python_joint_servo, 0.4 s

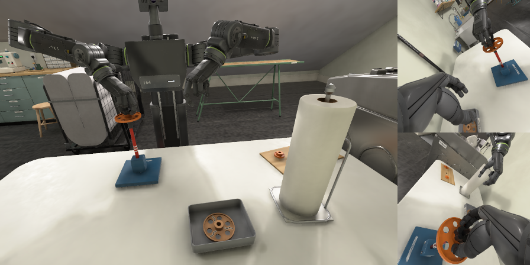R joints 122 51 -119 127 100 -41 6, 416 -88 278, -1 -3 -100, 42 91 -3, 39, tips 13 14 104, 20 65 106, 5 65 105, -8 34 55, -18 33 50. L joints 106 58 -95 107 108 -59 -13, 500 161 323, 0 0 -100, -49 87 0, 38, tips 13 -14 105, 20 -64 106, 5 -64 105, -9 -34 56, -18 -32 50. Torso joints 703. Base. Camera 1041 133 487, -89 4 -45, 7 100 -4
right.servo_j([2.131, 0.885, -2.081, 2.216, 1.746, -0.708, 0.106])
right.gripper.move(0.039)
right.move_thumb(0.013, 0.014, 0.104)
right.move_index(0.020, 0.065, 0.106)
right.move_middle(0.005, 0.065, 0.105)
right.move_ring(-0.008, 0.034, 0.055)
right.move_little(-0.018, 0.033, 0.050)
left.servo_j([1.844, 1.008, -1.662, 1.876, 1.885, -1.027, -0.219])
left.gripper.move(0.038)
left.move_thumb(0.013, -0.014, 0.105)
left.move_index(0.020, -0.064, 0.106)
left.move_middle(0.005, -0.064, 0.105)
left.move_ring(-0.009, -0.034, 0.056)
left.move_little(-0.018, -0.032, 0.050)
torso.move(0.703)
base.move(0.000, 0.000, 0.000)

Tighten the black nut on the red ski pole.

right.servo_j([1.801, 0.734, -1.760, 1.805, 2.338, -1.268, -1.274])
right.move_thumb(0.012, 0.013, 0.104)
right.move_index(0.019, 0.065, 0.105)
right.move_middle(0.005, 0.064, 0.105)
right.move_ring(-0.008, 0.034, 0.056)
right.move_little(-0.018, 0.033, 0.049)
left.servo_j([1.843, 1.009, -1.663, 1.877, 1.884, -1.025, -0.219])
left.move_ring(-0.009, -0.034, 0.055)
left.move_little(-0.018, -0.032, 0.049)
torso.move(0.704)
base.move(0.000, 0.000, -0.001)
